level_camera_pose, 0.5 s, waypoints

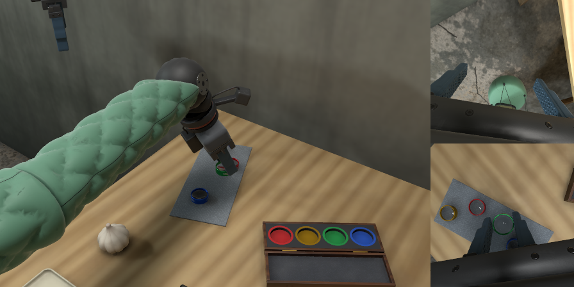R 19 580 720, 36 92 16, 43 -1 -90, 34. L -328 415 952, 0 100 0, 29 0 -96, 110. Camera 647, 0 60 80, 100 0 0
R505645430536592516543499410034 L418604488500600500529500404110

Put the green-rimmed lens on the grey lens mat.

R500650433535592518545500411000
